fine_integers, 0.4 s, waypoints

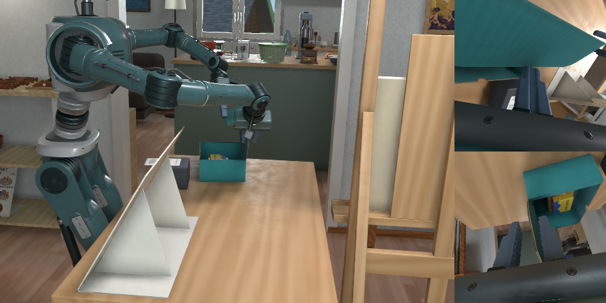R 540 -109 176, -4 64 -77, -100 -3 3, 24. L 467 106 206, 11 -64 -76, 12 -75 65, 0. Base. Camera 414 -1687 590, 4 96 -28, 100 -3 2
54023,-10919,17641,-18456,18135,7001,2351,46687,10581,20649,24297,2005,828,0,0,0,0

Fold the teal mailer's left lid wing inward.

53905,-10847,17679,-18463,18136,6983,2351,43847,14384,21175,24304,-530,1679,26,19,-7,-6
